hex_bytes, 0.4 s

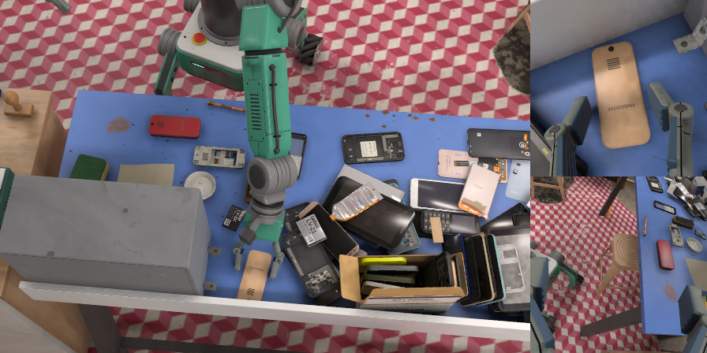R -410 1184 983, 82 53 -20, -17 -11 -98, 116. L -36 1372 420, -15 77 -62, -97 0 24, 59. Camera 2139, -1 91 41, 100 1 0

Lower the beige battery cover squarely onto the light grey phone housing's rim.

8008008008008008000007FB7FF806800800800A88
